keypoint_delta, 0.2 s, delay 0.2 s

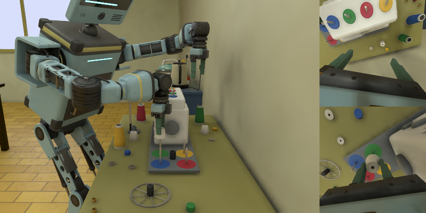R 5 389 1024, 0 100 -1, 30 0 96, 38. L 188 181 1254, 0 100 0, 48 0 88, 110. Base. Camera 517, 0 27 96, 100 0 0

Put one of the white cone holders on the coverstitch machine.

R498517502512500535489499463 L500500500 B500500500
